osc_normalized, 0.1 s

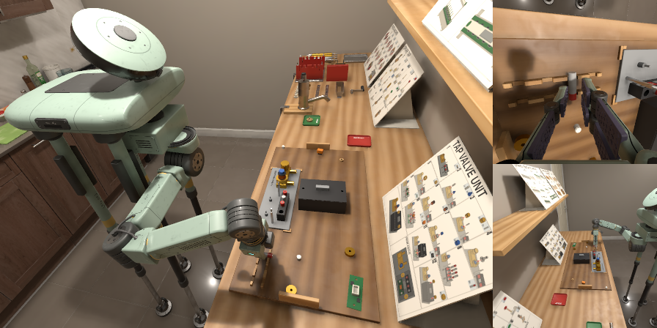R 563 -248 58, 1 35 -94, 2 94 35, 20. Base. Camera 723 -694 727, -28 75 -60, 96 26 -12

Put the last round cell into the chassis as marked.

[0.000, 0.000, 0.000, 0.000, 0.000, 0.000, 0.67, 0.000, 0.000, 0.000]
